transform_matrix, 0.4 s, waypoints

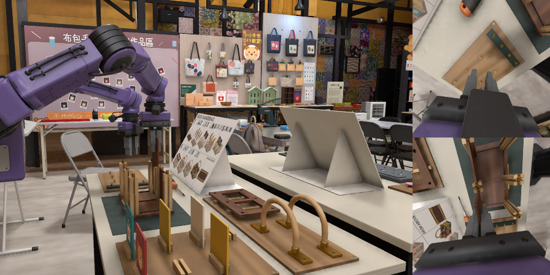R 516 2 170, -1 -2 -100, -99 10 0, 7. L 503 254 118, 0 0 -100, -88 -48 0, 22. Base. Camera 143 -1082 363, 46 88 -14, 89 -46 0
right matrix: -0.103 -0.995 -0.006 0.516 -0.995 0.103 -0.018 0.002 0.018 0.004 -1.000 0.170; gripper: 0.007
left matrix: 0.483 -0.876 0.005 0.503 -0.876 -0.483 -0.003 0.254 0.005 -0.002 -1.000 0.118; gripper: 0.022
base: 0.000 0.000 0.000

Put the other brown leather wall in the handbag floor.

right matrix: -0.102 -0.995 -0.006 0.516 -0.995 0.102 -0.018 0.002 0.018 0.004 -1.000 0.112; gripper: 0.000
